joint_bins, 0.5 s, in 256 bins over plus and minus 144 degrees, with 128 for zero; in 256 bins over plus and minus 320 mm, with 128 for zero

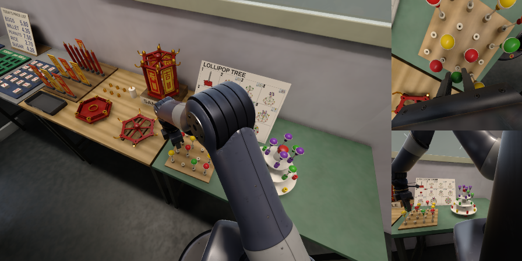R joints -57 55 69 -6 57 103, 369 445 91, 7 -6 -100, -67 -74 0, 25. Torso joints 539. Base. Camera 8 187 757, 55 26 -80, 42 -91 0

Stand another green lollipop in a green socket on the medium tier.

128 124 127 128 133 127 43 128 128 128 128
